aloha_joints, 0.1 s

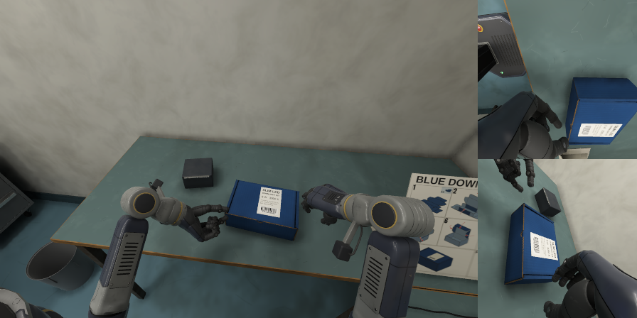R joints 4 20 2 123 23 -102 -46, 452 -173 163, 27 -14 -95, 67 73 8, 32, tips 15 23 125, 21 70 126, 4 71 125, -12 71 121, -27 74 109. L joints 54 18 -52 113 57 -99 148, 436 89 142, 48 -86 -16, 27 -3 96, 6, tips 15 -32 124, 15 -62 125, 6 -43 74, -10 -40 66, -22 -39 59. Torso joints 577. Base. Camera 117 10 646, 75 8 -66, 11 -99 0
[0.941, 0.313, -0.899, 1.979, 0.999, -1.722, 2.574, 0.06, 0.015, -0.032, 0.124, 0.015, -0.062, 0.125, 0.006, -0.043, 0.074, -0.010, -0.040, 0.066, -0.022, -0.039, 0.059, 0.078, 0.341, 0.034, 2.140, 0.406, -1.782, -0.799, 0.34, 0.015, 0.023, 0.125, 0.021, 0.070, 0.126, 0.004, 0.071, 0.125, -0.012, 0.071, 0.121, -0.027, 0.074, 0.109, 0.577, 0.000, 0.000, 0.000]

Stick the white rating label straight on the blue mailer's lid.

[0.946, 0.328, -0.887, 1.977, 1.017, -1.734, 2.575, 0.16, 0.015, -0.022, 0.124, 0.015, -0.071, 0.125, 0.006, -0.043, 0.074, -0.010, -0.040, 0.066, -0.021, -0.039, 0.059, 0.077, 0.357, 0.034, 2.150, 0.390, -1.800, -0.774, 0.44, 0.015, 0.015, 0.125, 0.021, 0.078, 0.126, 0.004, 0.079, 0.126, -0.012, 0.078, 0.121, -0.027, 0.081, 0.109, 0.577, 0.000, 0.000, 0.000]
